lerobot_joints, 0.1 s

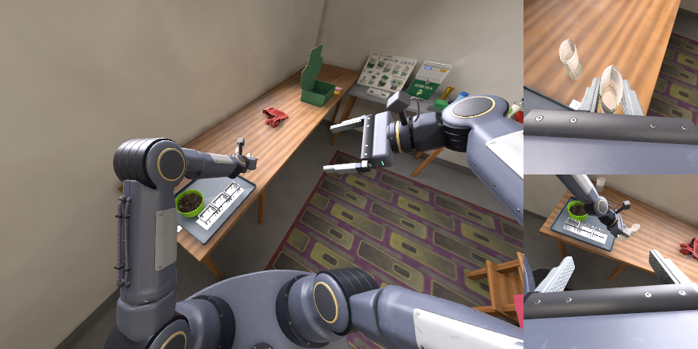R joints 0 -23 -14 106 27 70 84, 350 -230 433, 53 61 -59, 84 -43 33, 110. L joints -27 55 -6 89 44 -13 126, 651 -43 133, 73 -32 -60, -40 -92 0, 29. Torso joints 487. Base. Camera 49 10 720, 64 -12 -76, -17 -98 2
{"right_j1.pos": 0.4, "right_j2.pos": -23.0, "right_j3.pos": -13.6, "right_j4.pos": 106.3, "right_j5.pos": 26.8, "right_j6.pos": 69.7, "right_j7.pos": 83.6, "right_grip.pos": 100, "left_j1.pos": -27.3, "left_j2.pos": 55.3, "left_j3.pos": -6.4, "left_j4.pos": 88.5, "left_j5.pos": 43.5, "left_j6.pos": -12.9, "left_j7.pos": 126.5, "left_grip.pos": 26, "t1.pos": 486.6, "forward.pos": 0.0, "left.pos": 0.0, "turn_left.pos": 0.0}

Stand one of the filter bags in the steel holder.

{"right_j1.pos": 0.4, "right_j2.pos": -23.0, "right_j3.pos": -13.6, "right_j4.pos": 106.2, "right_j5.pos": 26.7, "right_j6.pos": 69.8, "right_j7.pos": 83.6, "right_grip.pos": 100, "left_j1.pos": -11.6, "left_j2.pos": 48.1, "left_j3.pos": 8.0, "left_j4.pos": 98.2, "left_j5.pos": 25.7, "left_j6.pos": -12.2, "left_j7.pos": 126.8, "left_grip.pos": 25, "t1.pos": 485.9, "forward.pos": -0.2, "left.pos": -0.1, "turn_left.pos": 0.0}
